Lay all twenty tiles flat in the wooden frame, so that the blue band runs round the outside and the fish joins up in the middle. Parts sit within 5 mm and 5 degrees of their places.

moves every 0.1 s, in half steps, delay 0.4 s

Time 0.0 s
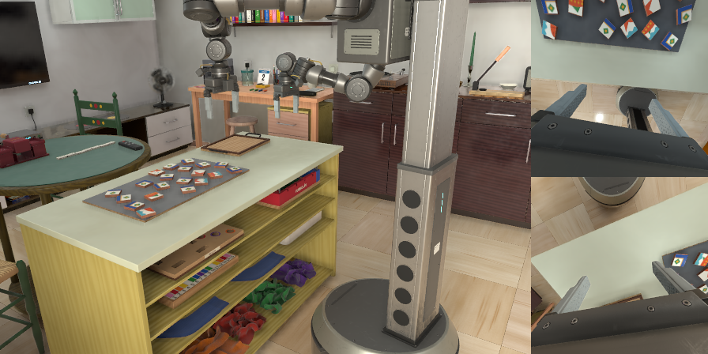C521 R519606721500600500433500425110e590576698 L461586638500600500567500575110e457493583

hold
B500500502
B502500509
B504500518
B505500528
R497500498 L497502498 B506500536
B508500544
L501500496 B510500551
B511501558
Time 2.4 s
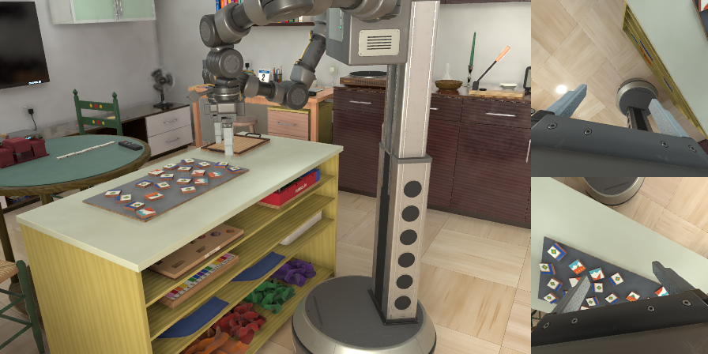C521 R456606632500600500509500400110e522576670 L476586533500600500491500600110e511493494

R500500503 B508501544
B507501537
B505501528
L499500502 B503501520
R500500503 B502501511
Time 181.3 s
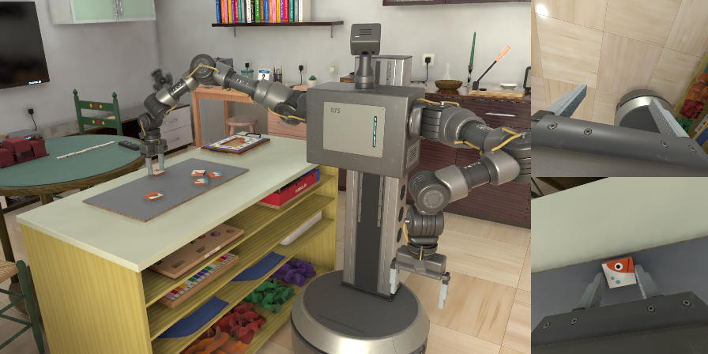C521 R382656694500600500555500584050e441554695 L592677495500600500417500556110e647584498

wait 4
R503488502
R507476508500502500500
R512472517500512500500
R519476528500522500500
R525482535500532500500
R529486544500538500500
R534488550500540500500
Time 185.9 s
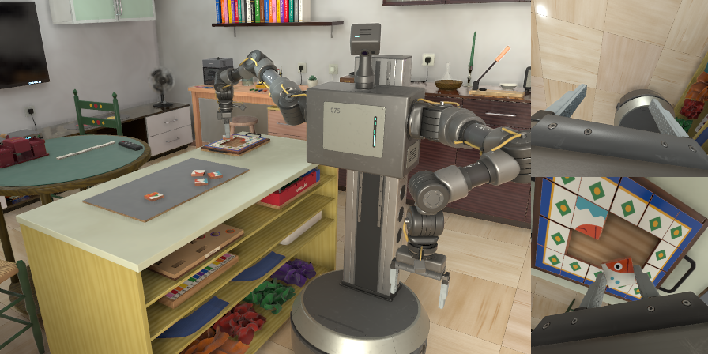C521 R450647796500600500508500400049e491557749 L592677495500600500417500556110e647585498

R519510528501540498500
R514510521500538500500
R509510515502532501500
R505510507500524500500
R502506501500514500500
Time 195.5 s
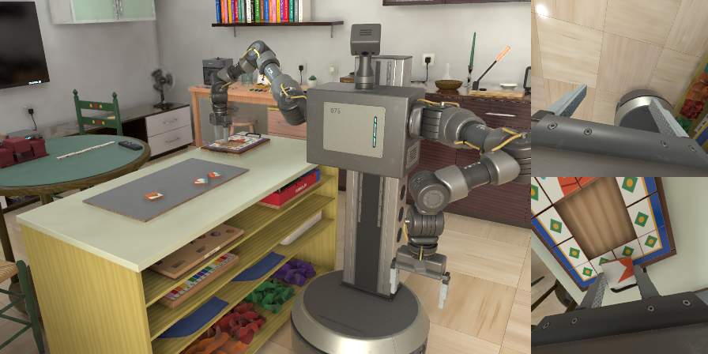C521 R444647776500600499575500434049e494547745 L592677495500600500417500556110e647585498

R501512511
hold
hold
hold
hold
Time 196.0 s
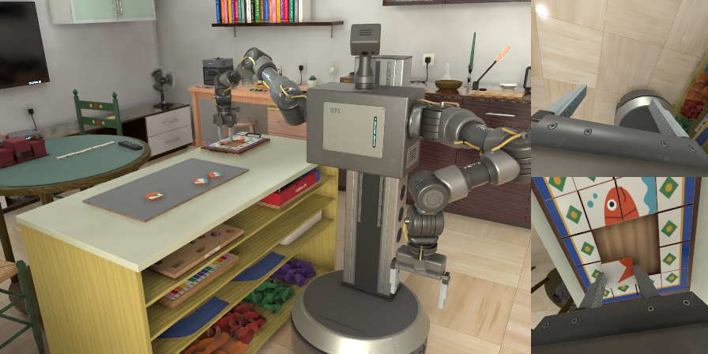C521 R447651789500600500585500448049e490553746 L592677495500600500417500556110e647585498

R500502500
R501506498
R501510498
R500510500
R496510499
R494508498
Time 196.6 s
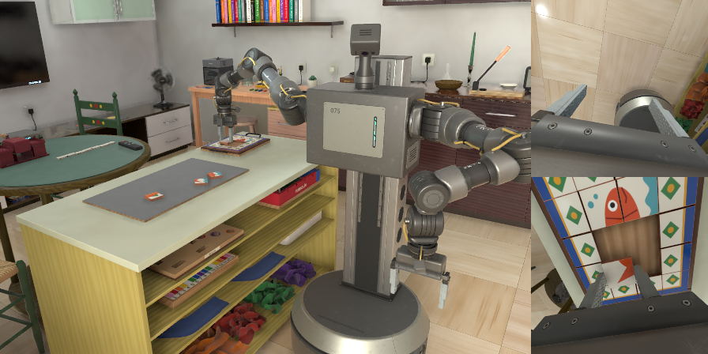C521 R447652790500600500585500448049e490554747 L592677495500600500417500556110e647585498

R496506499
R497504500
hold
hold
hold
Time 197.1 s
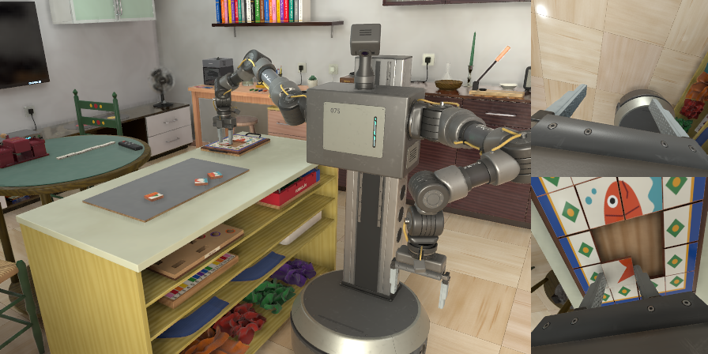C521 R446654789500600500585500448049e489556747 L592677495500600500417500556110e647585498

R500500500500500500512
hold
hold
hold
hold
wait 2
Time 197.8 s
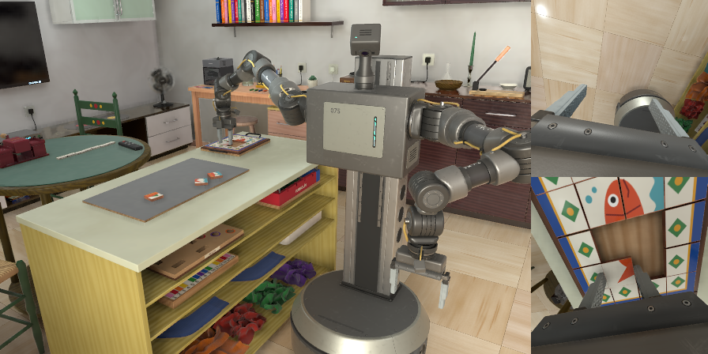C521 R446655789500600500585500448057e489556747 L592677495500600500417500556110e647585498

hold
R499486494
R500474484
R497470462500498500500
R494472437500496500500
R491476411500494500500
R489482397500492500500
R487486388500488500500
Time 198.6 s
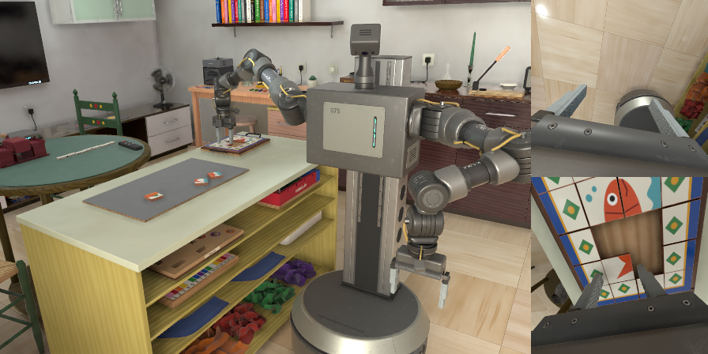C521 R446652788500600500585500448061e489554747 L592677495500600500417500556110e647585498

R487490385500486500500
R488492383498484499500
R488494383498482499500
R488496386498478499500
R488498383497476500500
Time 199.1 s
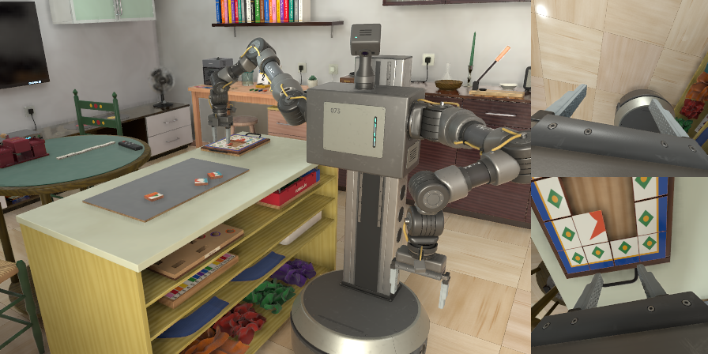C521 R444647765500600501588500453061e494543743 L592677495500600500417500556110e647585498

R488498383499474502500
R488500383500474500500
R488500383498474499500
R487502385498474499500
R485504386499474502500e445514477
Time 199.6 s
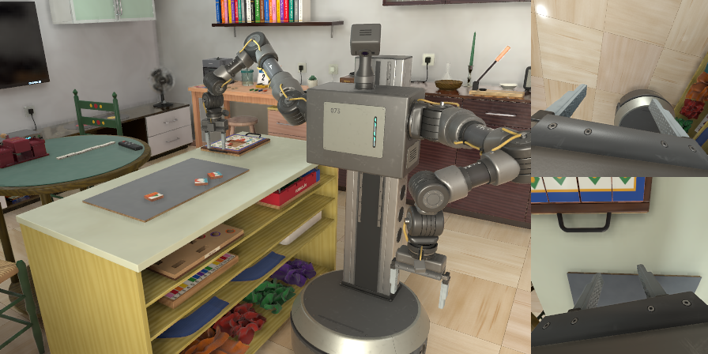C521 R440645735500600500595500470061e491538739 L592677495500600500417500556110e647585498

R487504385500474500500e437520473
R489506384498478499500
R489508384498480499500
R487510388499482502500
R488514396500486500500
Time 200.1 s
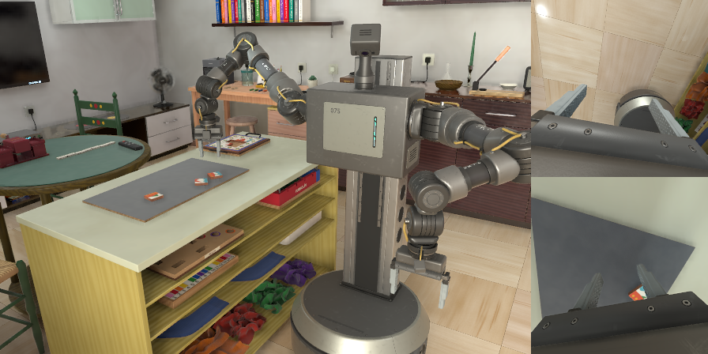C521 R437645704500600501600500493061e478538732 L592677495500600500417500556110e647585498

R490518410498490499500
R492520430498492499500
R495522455499494502500
R499522476499496502500
hold
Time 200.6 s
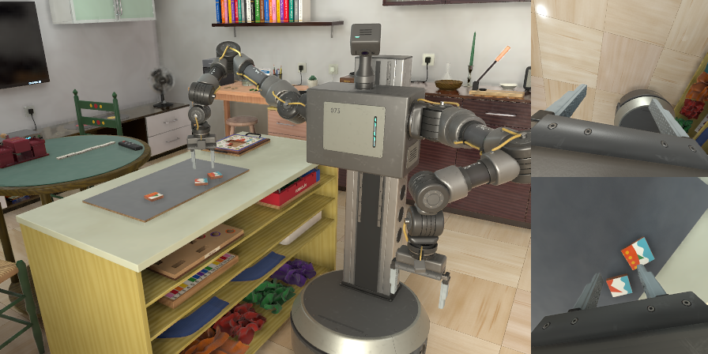C521 R434648675500600501599500511061e459547721 L592677495500600500417500556110e647585498

hold
R500500500
hold
hold
R500506500
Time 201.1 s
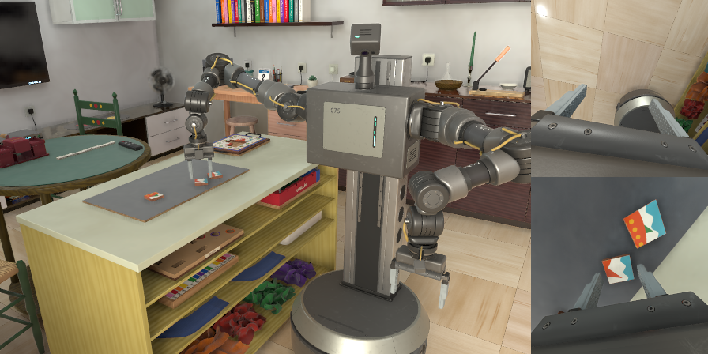C521 R433653664500600500599500515061e451555716 L592677495500600500417500556110e647585498

R500512500
R500516500
R498514499
R500510500
R500506500
hold
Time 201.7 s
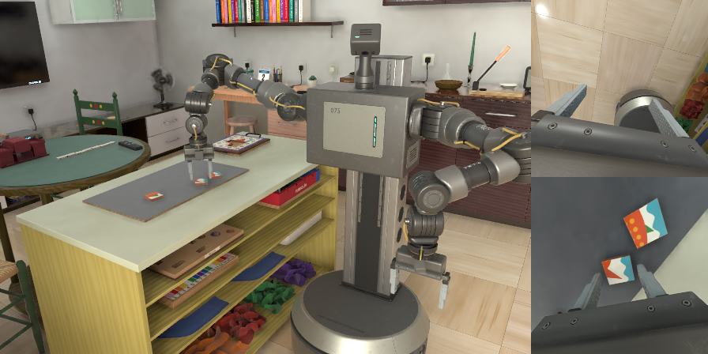C521 R433654664500600500599500515061e450556716 L592677495500600500417500556110e647585498

hold
R500500500500498500460
R500500500500498500460
R500500500500500500460
R500500500500500500490
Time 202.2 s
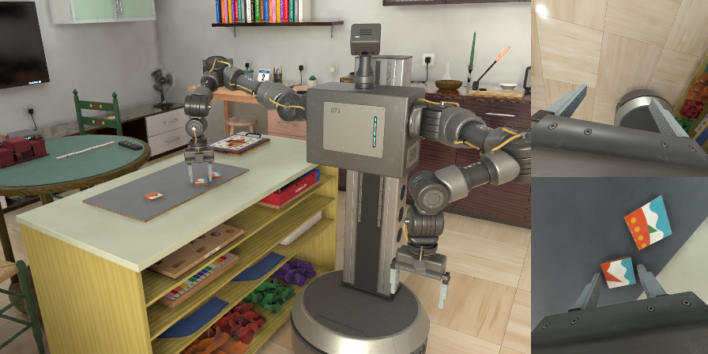C521 R433657664500600500599500515061e449558715 L592677495500600500417500556110e647585498

R500500500500500500490
R500500500500500500490
hold
hold
hold
hold
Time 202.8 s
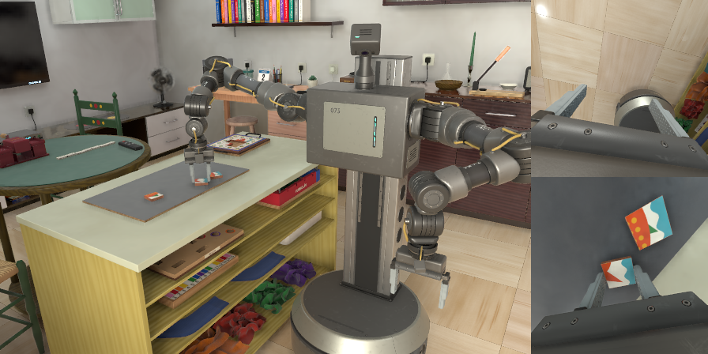C521 R433657664500600500599500516049e449558715 L592677495500600500417500556110e647585498

R502488504
R503474512
R507468533500502500500
R514468557500504500500
R518474580500506500500
R520480597500508500500
R522484607500510500500
R524486611501512498500
R524490611501516498500
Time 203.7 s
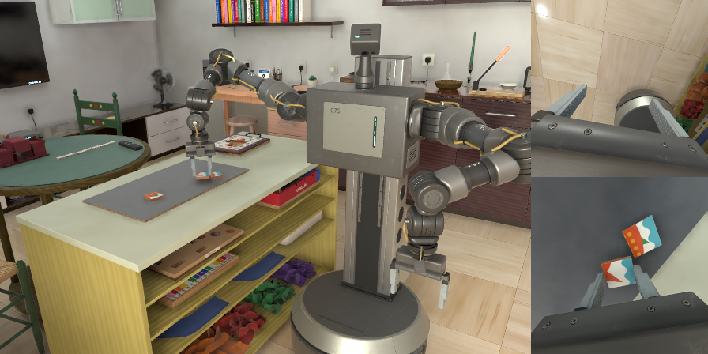C521 R434651671500600500599500515049e456550719 L592677495500600500417500556110e647585498

R523492613500520500500
R523494613502522501500
R524496611502524501500
R523496610501526498500
R523496613501528498500
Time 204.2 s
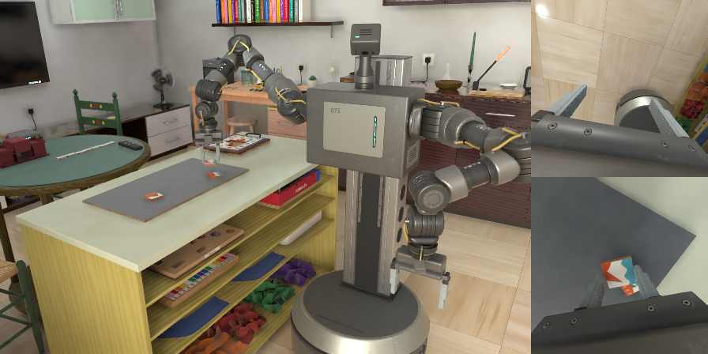C521 R440647698500600500600500505049e476539731 L592677495500600500417500556110e647585498

R522498611502526501500
R523500610502526501500
R524500611500526500500
R523500610501524498500
R521504609501522498500
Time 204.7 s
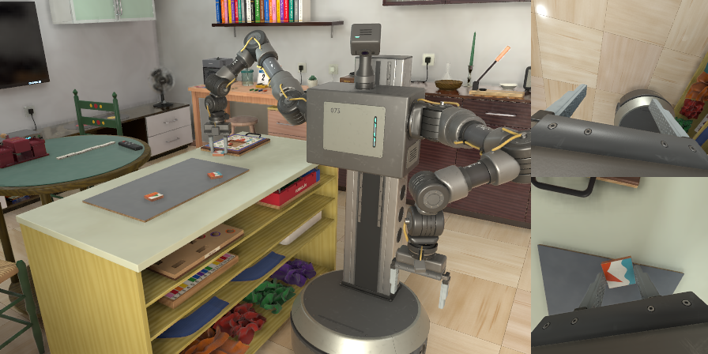C521 R446646727500600500598500482049e493536739 L592677495500600500417500556110e647585498

R523504610503520500500
R522506607502518501500
R523508600502514501500
R517512585500512500500
R513514567500510500500
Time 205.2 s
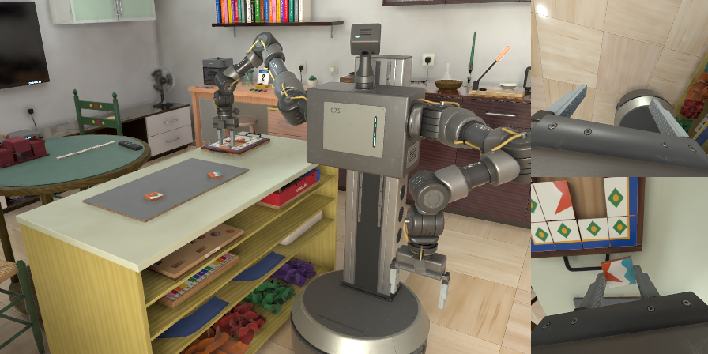C521 R452647756500600499592499461049e501539743 L592677495500600500417500556110e647585498

R506516543
R504516524503502500500
R503510510
hold
hold
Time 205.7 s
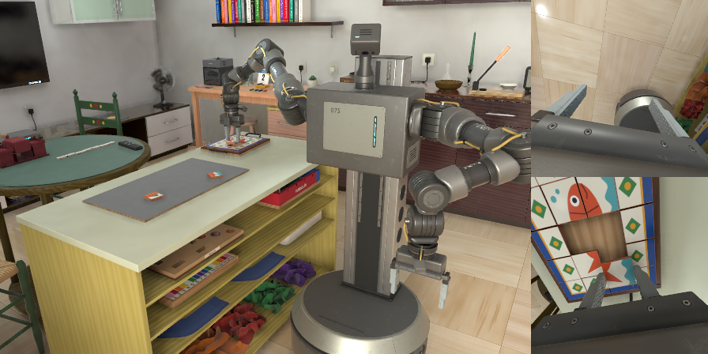C521 R457649780500600499586500449049e502546747 L592677495500600500417500556110e647585498

hold
R501502498500502500500
R501506498
R500510500
R498510499
R498510499
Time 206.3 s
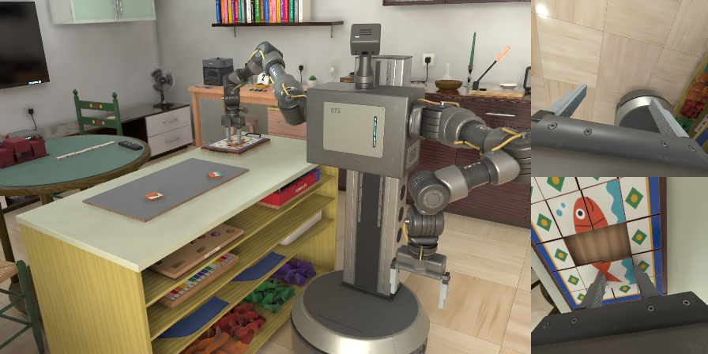C521 R457652783500600500586500449049e501548748 L592677495500600500417500556110e647585498

R500508497
hold
R500502500
hold
hold
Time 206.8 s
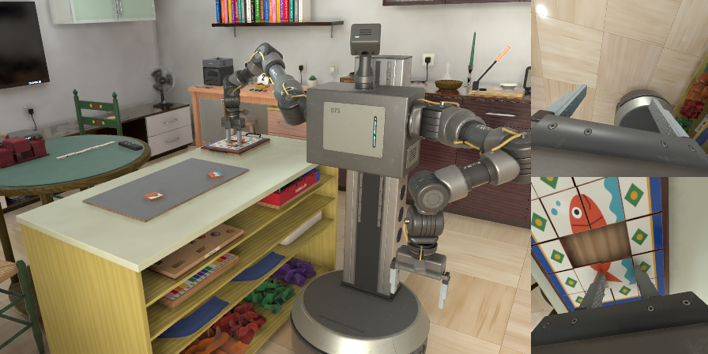C521 R457654783500600500585500448049e501550749 L592677495500600500417500556110e647585498

R500500500
hold
hold
R500500500500500500512
hold
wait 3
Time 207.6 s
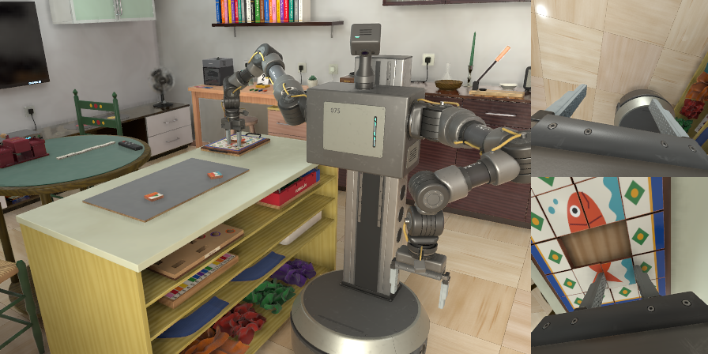C521 R457655783500600500585500448049e501550749 L592677495500600500417500556110e647585498

hold
R499486494
R498474486
R496468463500496500500
R493470438499494502500
R490476413499488502500
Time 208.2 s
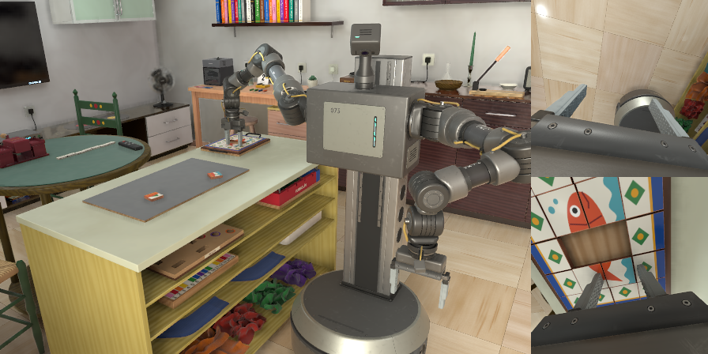C521 R457655783500600500585500448061e501550749 L592677495500600500417500556110e647585498

R488482396500484500500
R485486386498478499500
R484490385498472499500
R485494384498466499500
R485496384500462500500
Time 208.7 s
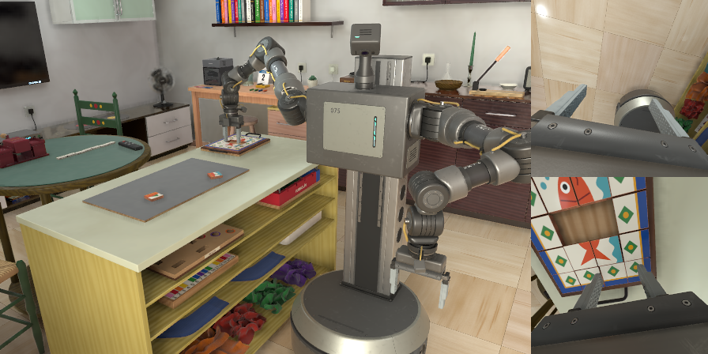C521 R456648770499600500588501452061e504542746 L592677495500600500417500556110e647585498

R485496384500460500500
R484498385498460499500
R485502384497460500500
R485504384497460500500
R484504385500462500500
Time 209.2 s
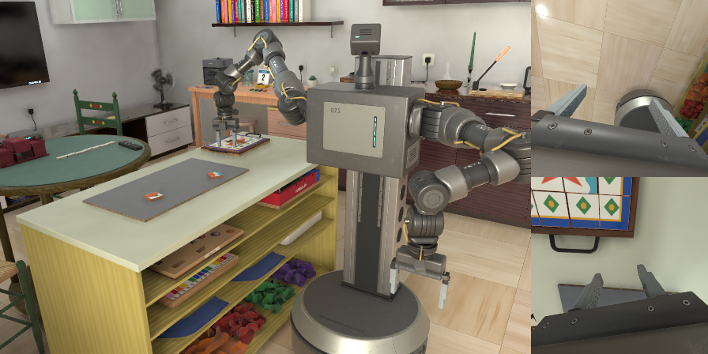C521 R452645740500600501597500477061e500535741 L592677495500600500417500556110e647585498

R484506385500462500500
R485510386498466499500
R486514395497470500500
R488518412499476502500
R492522430500482500500e439536477
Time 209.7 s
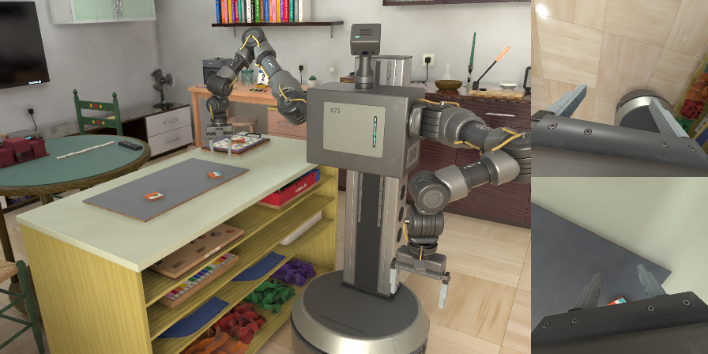C521 R448646710500600501599500512061e487533734 L592677495500600500417500556110e647585498

R495524455500488500500
R497524478498492499500
R498514493
R501504498
hold
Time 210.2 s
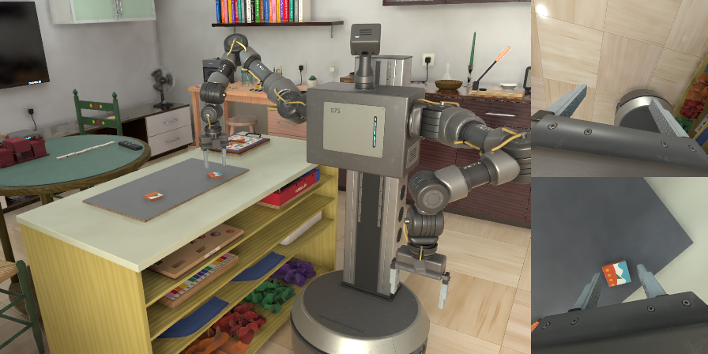C521 R445650685500600501593500537061e468540725 L592677495500600500417500556110e647585498

R500500500
hold
R499504502
R500508500
R500514500
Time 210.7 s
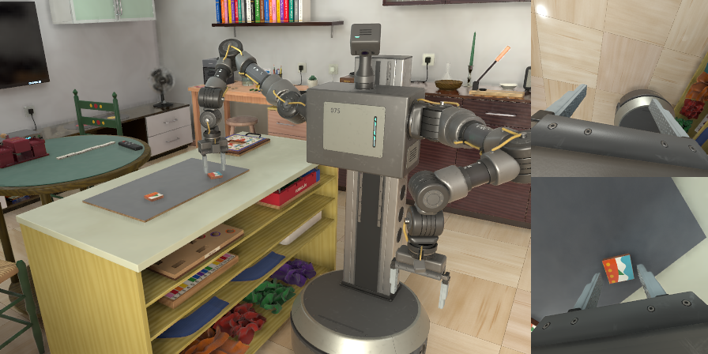C521 R445653682500600500592500540061e465543724 L592677495500600500417500556110e647585498

R500516500
R500512500
R500508500
hold
hold
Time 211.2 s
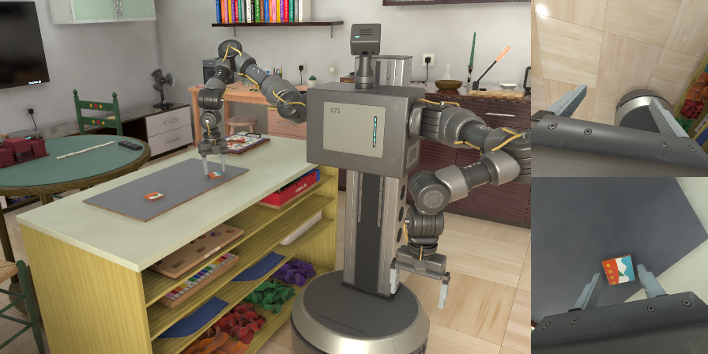C521 R444654682500600500592500540061e464545724 L592677495500600500417500556110e647585498

R502500501502500501460
R502500501502500501460
R500500500500500500460
R500500500500500500460
R500500500500500500490
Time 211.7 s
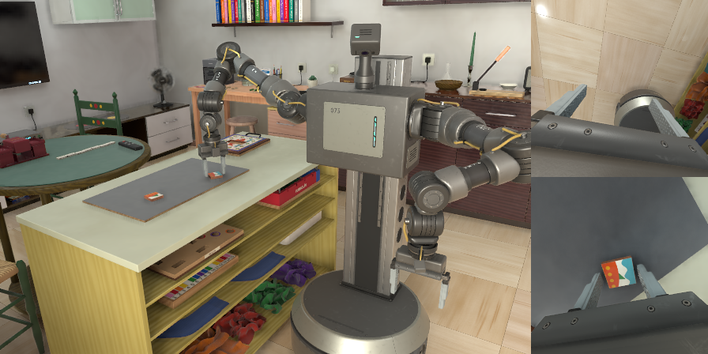C521 R444657682500600500592500540061e463546724 L592677495500600500417500556110e647585498

R500500500500500500490
R500500500500500500490
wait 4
R500486503
R503474512
R507468536499502502500
R511468560500504500500
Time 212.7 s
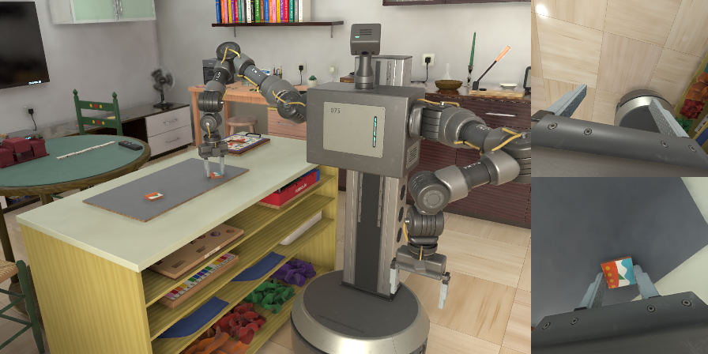C521 R444657682500600501592500540049e463546724 L592677495500600500417500556110e647585498

R514472585498508499500
R519480602500514500500
R520484610500518500500
R520488613500522500500
R522490614500526500500
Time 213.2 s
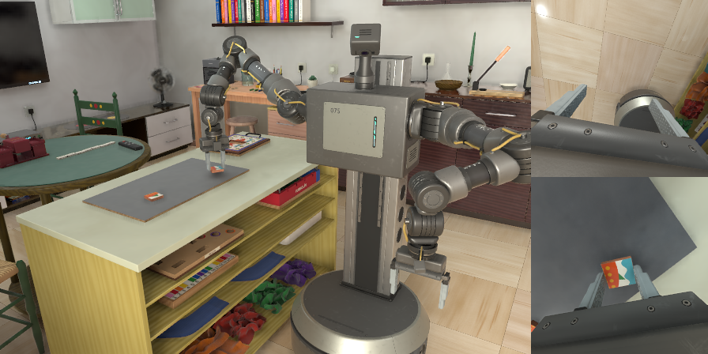C521 R446651689500600500592500539049e471539727 L592677495500600500417500556110e647585498

R522492614500532500500
R521494616503536500500
R519496615503538500500
R519498615501538498500
R522498614500538500500
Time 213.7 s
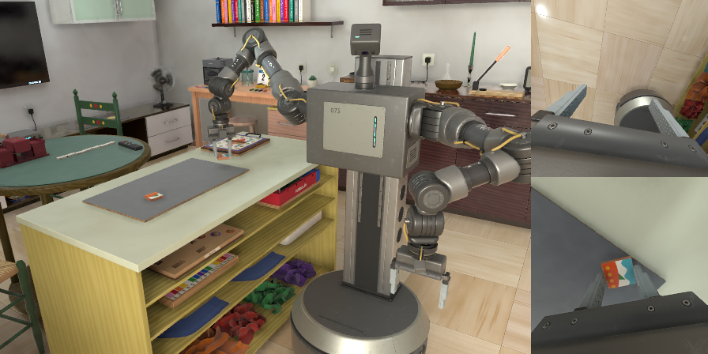C521 R450647717500600499597500522049e492534736 L592677495500600500417500556110e647585498

R522500614502540501500
R521500616502540501500
R520502613501536498500
R520504613501532498500
R518508609500526500500
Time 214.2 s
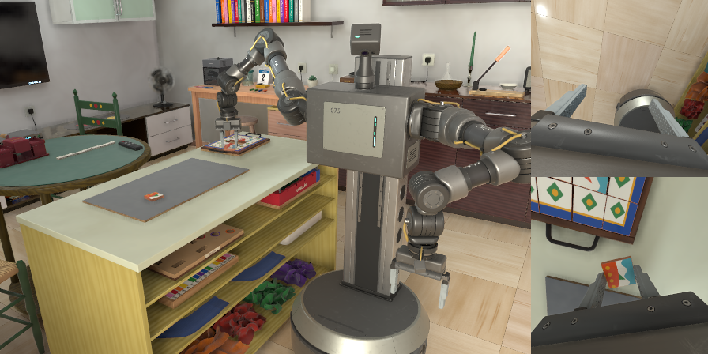C521 R456646747500600499599500489049e504535742 L592677495500600500417500556110e647585498

R516510605502522501500
R515512588503518500500
R513514571503516500500
R507516546501510498500
R503518525500506500500
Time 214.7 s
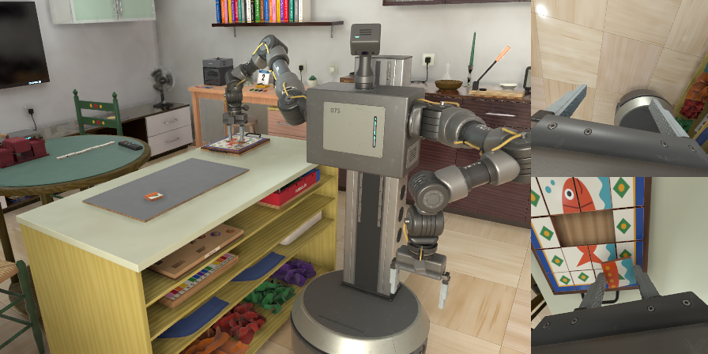C521 R461647777500600499591500459049e506542747 L592677495500600500417500556110e647585498

R501512511
hold
hold
hold
hold
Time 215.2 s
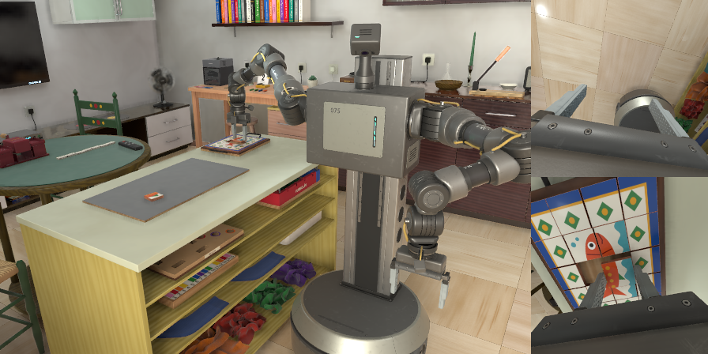C521 R464651793500600500585500448049e503551750 L592677495500600500417500556110e647585498

R500502500
R501506498
R501508498
R500510500
R500510500
R501508498
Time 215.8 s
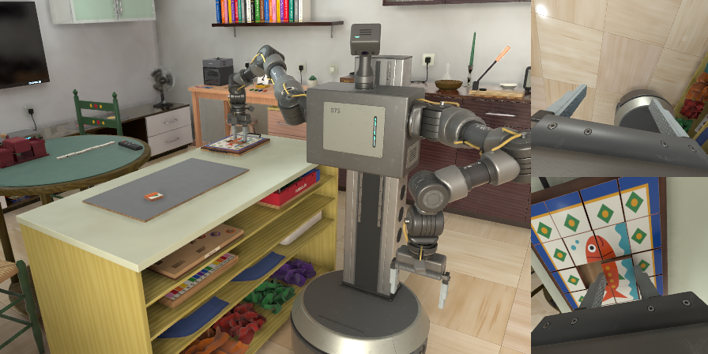C521 R464652794500600500585500448049e503552750 L592677495500600500417500556110e647585498

R504506498
hold
hold
R500500500
hold
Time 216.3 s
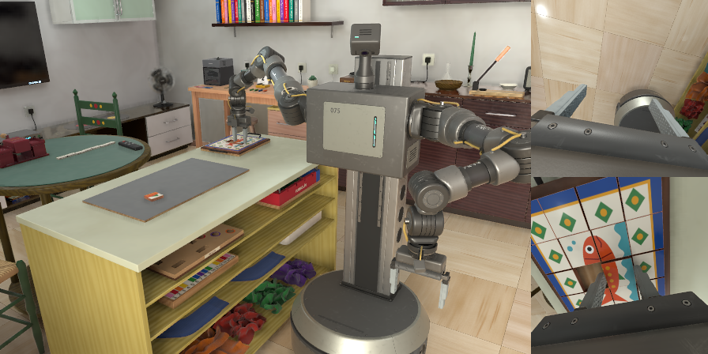C521 R464654794500600500585500448049e503553751 L592677495500600500417500556110e647585498

hold
R500500500500500500512
hold
hold
hold
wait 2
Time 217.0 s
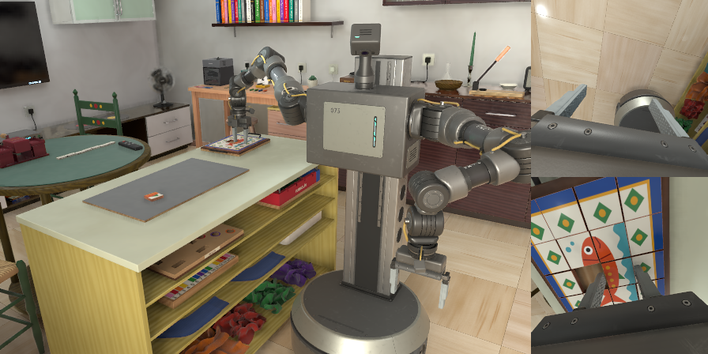C521 R464655794500600500585500448059e503553751 L592677495500600500417500556110e647585498

R498488493
R494478485
R486472466
R478476447500498500500
R467480426500494500500
R460484409500492500500
R457486400500488500500
R458490398500486500500
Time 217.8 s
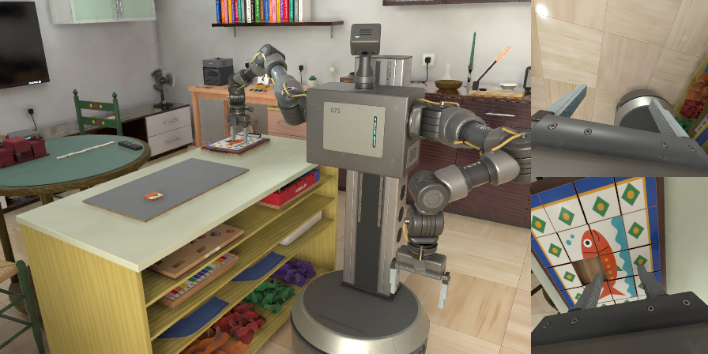C521 R463651790500600500585500448061e504550750 L592677495500600500417500556110e647585498

R457492397497484500500
R457494397497482500500
R455494398500480500500
R455496398500476500500
R457496397498472499500
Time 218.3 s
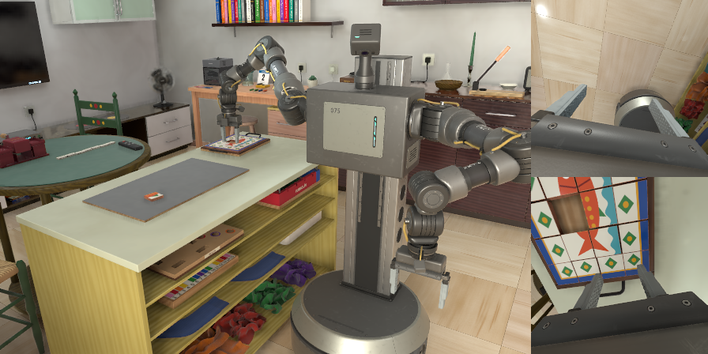C521 R453647767500600501589500455061e502542745 L592677495500600500417500556110e647585498

R457496397497470500500
R455498396499468502500
R455498398500466500500
R455498398500464500500e440510473
R455500398500464500500
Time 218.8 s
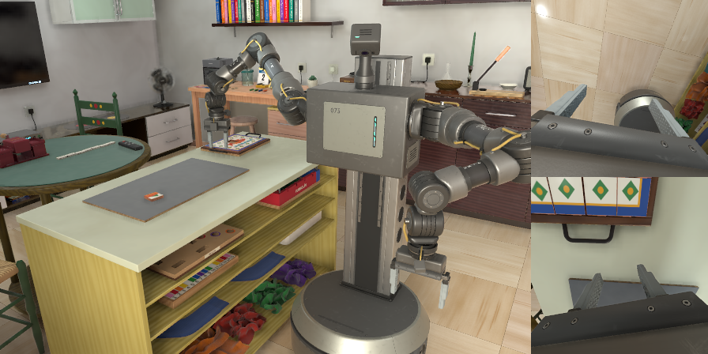C521 R442646740500600501597500474061e493539740 L592677495500600500417500556110e647585498

R457500397499464502500
R457500397498464499500
R457500397498464499500
R455502398500464500500
R455502398499466502500
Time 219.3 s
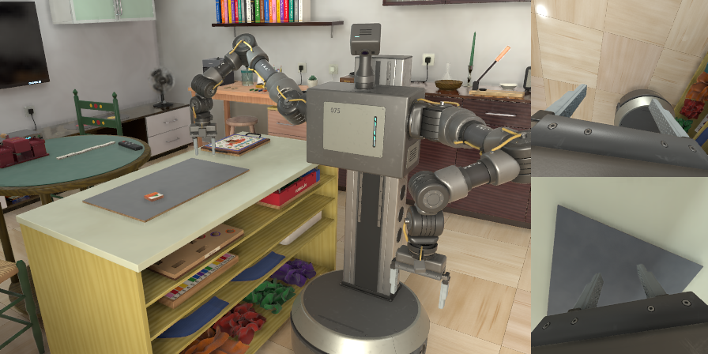C521 R430645713500600501600500505061e478539733 L592677495500600500417500556110e647584498

R455502398499466502500
R457502397500468500500
R455502396500470500500
R455504396499472502500e443522424
R454504397499474502500e451504410
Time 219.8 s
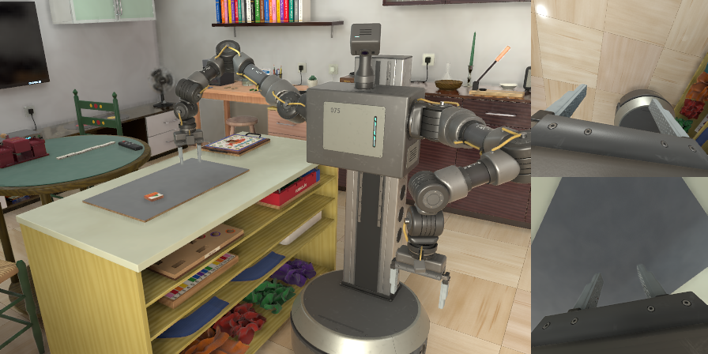C521 R419645686500600500593500536061e460545721 L592677495500600500417500556110e647584498

R457504397499478502500e457492397
R455506396499480502500
R457508397497482500500
R460510405497486500500
R466512417499488502500
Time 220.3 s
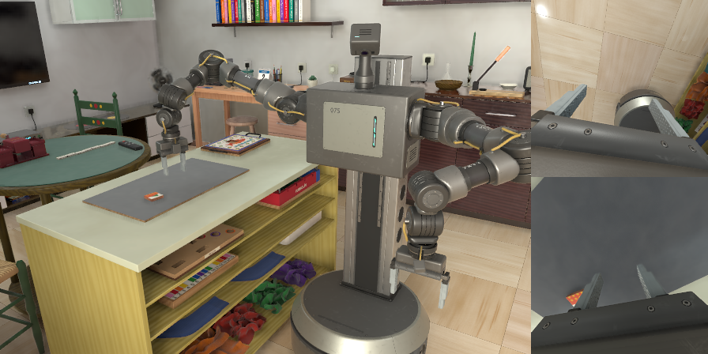C521 R407646660500600501580500560061e444551702 L592677495500600500417500556110e647585498

R472514435499490502500
R482518458
R491518480499496502500
R496512492
hold
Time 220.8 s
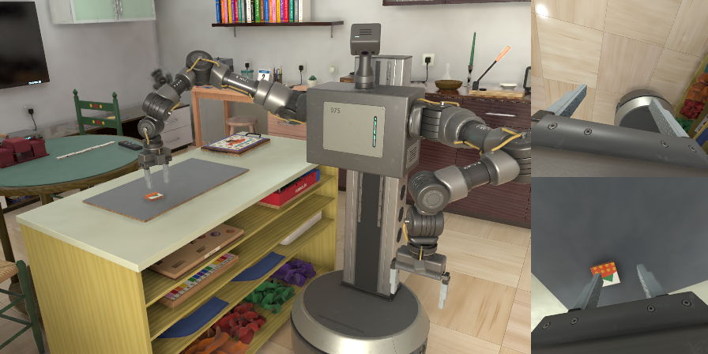C521 R397649635500600501571499570061e437550674 L592677495500600500417500556110e647584498

hold
hold
hold
R499506502
R500512500500502500500
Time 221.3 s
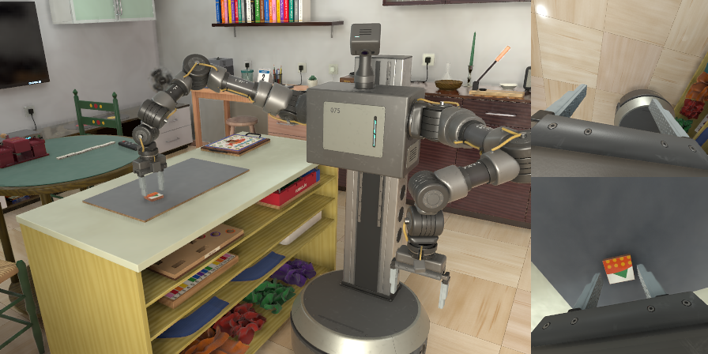C521 R394653629500600500568500573061e436552667 L592677495500600500417500556110e647584498

R500514500
R500512500
R500510500
R502506501
hold
